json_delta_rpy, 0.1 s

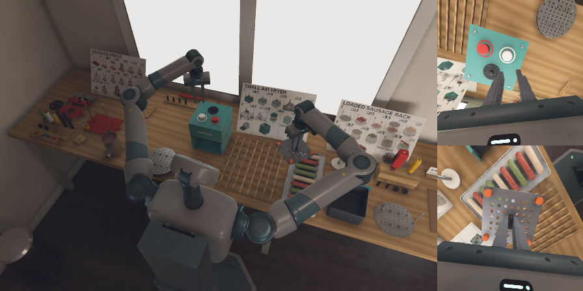R 609 -282 232, 0 0 -100, -70 72 0, 11. L 693 256 318, 0 0 -100, -43 90 0, 31. Base. Camera -394 -299 1446, 57 24 -78, 34 -94 -4

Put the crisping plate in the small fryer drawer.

{"right": {"position": {"x": -7.5, "y": -20.7, "z": -5.4}, "rotation": {"roll": 0.1, "pitch": 0.1, "yaw": 3.1}, "grip": 0.00}, "left": {"position": {"x": 0.1, "y": -0.3, "z": 0.0}}}
